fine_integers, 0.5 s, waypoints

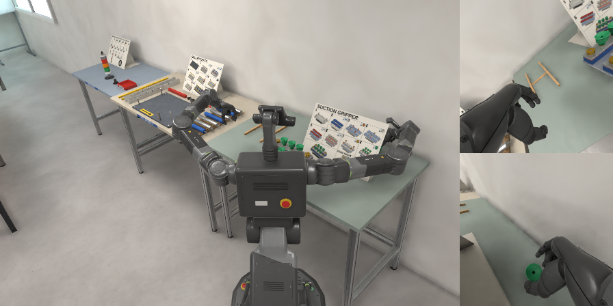R 544 -569 917, 11 55 -83, 98 -20 0, 36, tips 15 12 124, 15 82 125, 6 44 74, -10 40 66, -21 39 60. L 621 258 1041, 0 -1 -100, -70 71 -1, 47, tips 15 -16 124, 24 -77 125, 6 -77 125, -10 -41 66, -22 -40 59. Base. Camera -1227 -77 2066, 82 16 -55, 12 -99 -11
54426,-56920,91719,-20834,-17086,-6335,3564,1494,1211,12437,1486,8160,12529,599,4391,7432,-970,4032,6626,-2137,3902,6004,62129,25820,104110,11908,-29031,122,4652,1517,-1588,12407,2403,-7746,12543,642,-7735,12512,-984,-4053,6596,-2174,-3953,5947,0,0,0

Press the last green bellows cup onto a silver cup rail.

54423,-56944,91189,-20851,-17091,-6327,3578,1501,1253,12450,1500,8170,12512,600,4399,7432,-1057,4040,6571,-2081,3895,5954,62094,25823,104128,11908,-29032,129,4671,1577,-1604,12402,2400,-7752,12541,637,-7733,12482,-985,-4055,6609,-2159,-3954,5952,5,-19,4
